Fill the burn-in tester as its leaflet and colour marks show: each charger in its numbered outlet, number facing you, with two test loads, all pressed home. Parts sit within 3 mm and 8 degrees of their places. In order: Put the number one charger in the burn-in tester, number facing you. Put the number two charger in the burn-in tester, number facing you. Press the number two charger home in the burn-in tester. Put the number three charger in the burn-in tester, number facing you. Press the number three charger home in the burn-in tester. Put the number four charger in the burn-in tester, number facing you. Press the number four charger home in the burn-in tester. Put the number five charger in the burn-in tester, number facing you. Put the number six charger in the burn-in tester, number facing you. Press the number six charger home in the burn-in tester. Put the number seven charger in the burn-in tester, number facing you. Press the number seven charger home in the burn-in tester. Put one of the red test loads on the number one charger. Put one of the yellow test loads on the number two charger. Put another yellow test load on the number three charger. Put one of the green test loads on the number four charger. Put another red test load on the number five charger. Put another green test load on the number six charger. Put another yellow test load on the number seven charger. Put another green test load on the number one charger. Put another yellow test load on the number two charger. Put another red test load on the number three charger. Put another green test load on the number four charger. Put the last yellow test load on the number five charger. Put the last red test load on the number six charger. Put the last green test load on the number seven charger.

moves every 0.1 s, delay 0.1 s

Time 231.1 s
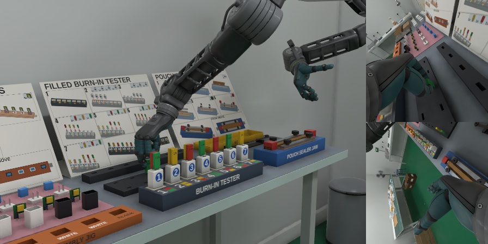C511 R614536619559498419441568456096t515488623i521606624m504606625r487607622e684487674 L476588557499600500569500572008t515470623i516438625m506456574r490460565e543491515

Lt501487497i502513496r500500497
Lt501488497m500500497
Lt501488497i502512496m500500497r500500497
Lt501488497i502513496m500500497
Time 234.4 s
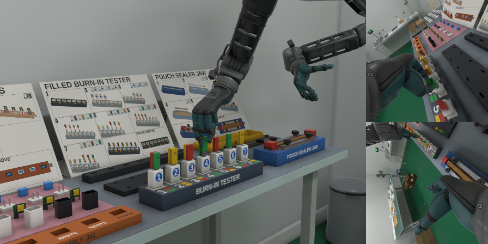C511 R614536619559498419441568456096t515488623i521606624m504606625r487607622e684487674 L515568539497600502569500573005t515468624i516440625m507455562r490457556e550461490

hold
hold
hold
L500503499502499500500
L500505498503499500500
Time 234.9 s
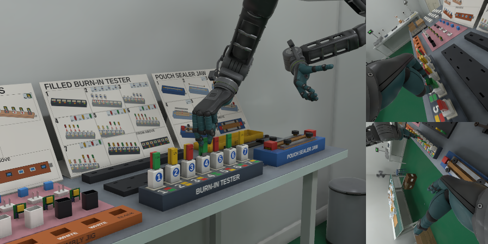C511 R614536619559498419441568456096t515488623i521606624m504606625r487607622e684487674 L515569539497600503568500573005t515468624i516440625m507455562r490457556e551461490

L501506498
L501505499501500500500
L501504501
L501502501
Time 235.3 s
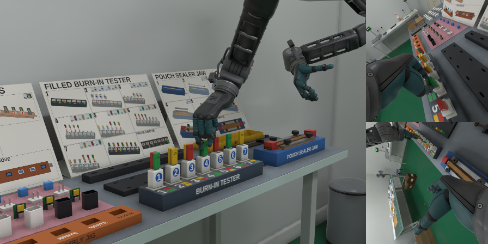C511 R614536619559498419441568456096t515488623i521606624m504606625r487607622e684487674 L515570538497600505568498573005t515468624i516440625m507455562r490457556e551461490

hold
hold
L501501500t501489497i501511497
L500500500t501492498i501508498
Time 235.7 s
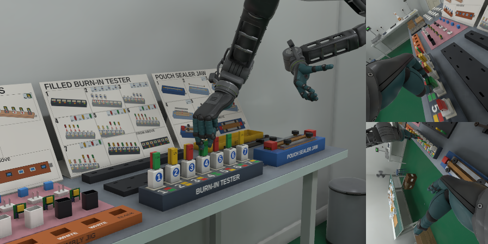C511 R614536619559498419441568456096t515488623i521606624m504606625r487607622e684487674 L515571538497600505568498573005t515468623i516440625m507455562r490457556e551461490

Lt500497499i500503499
Lt500501500i500499500
L500500500t500503500i500497500
Lt500504500i500496500
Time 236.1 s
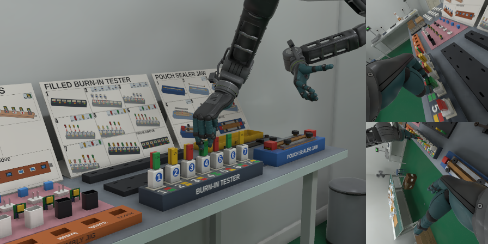C511 R614536619559498419441568456096t515488623i521606624m504606625r487607622e684487674 L515570538497600505568498573007t515469624i515438625m507455562r490457556e551461490

Lt500503500
Li500497500m500500502r500501502
Lt500501500i500498500m500501506r500501505
L500499500t500502500i500498500r500503506
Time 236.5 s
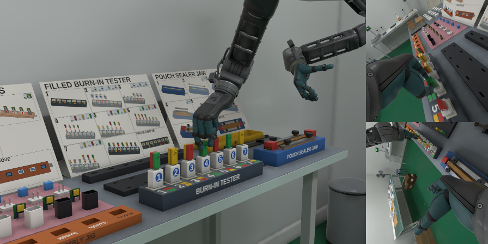C511 R614536619559498419441568456096t515488623i521606624m504606625r487607622e684487674 L515570538497600505568498573012t515472624i516435625m507455563r490458557e551461490

L500490500r500502506
L500481502500501500500t500501501m500502505r500501505
L500477509500503500500t500501501i499499500
L501480519499506501500m500501504
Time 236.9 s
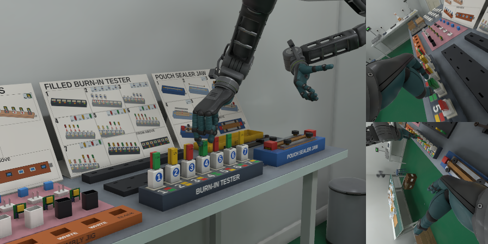C511 R614536619559498419441568456096t515488623i521606624m504606625r487607622e684487674 L515564540497600505569498572014t515474624i515433625m507458571r490460565e549457489

L501493533499508502500r500500501
L501507544499508502500m500499502e509543514
L502515550499505501500
L501516551499501501500
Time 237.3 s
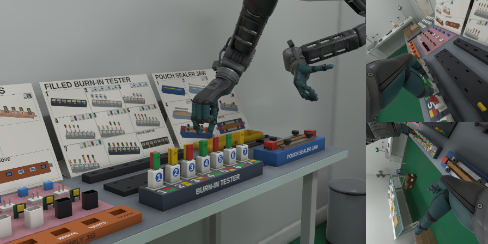C511 R614536619559498419441568456096t515488623i521606624m504606625r487607622e684487674 L515565556496600504576501565015t515474625i515432625m507457573r490460566e552471494

L501516550499496499500m499499501
L501516548498493498500
L500520538498494497500
L500524526498496497500
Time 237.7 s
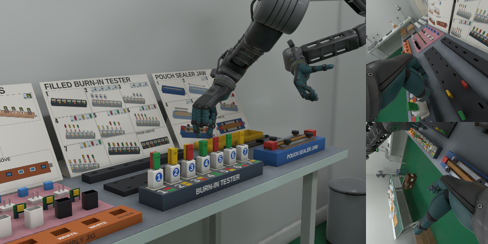C511 R614536619559498419441568456096t515488623i521606624m504606625r487607622e684487674 L516572575498600501571501570015t515474625i515432625m506457574r490460566e556492509

L500525512499497498500e500517520
L500521504
L500512499
L500504499
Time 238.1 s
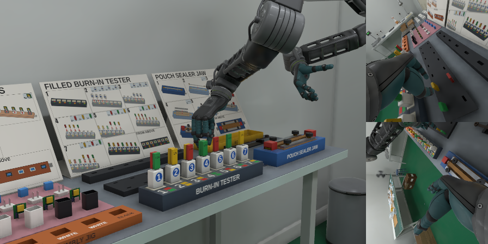C511 R614536619559498419441568456096t515488623i521606624m504606625r487607622e684487674 L515580578500600500569500572015t515474625i515432625m506457574r490460566e556497515

hold
hold
L500507500500501500500
L500514500t500497500i500504500
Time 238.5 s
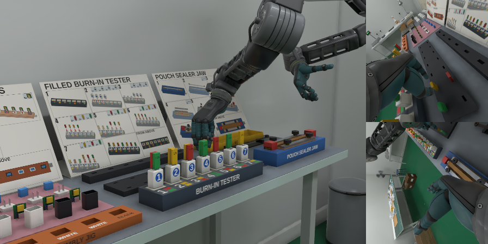C511 R614536619559498419441568456096t515488623i521606624m504606625r487607622e684487674 L515581578500600500570500572015t515474625i515432625m506457574r490460566e556498515

L500517500t501495499i501504500
L500515500t500497500i500503500
L500510500t500494499i500504499
Lt500501500i499500500
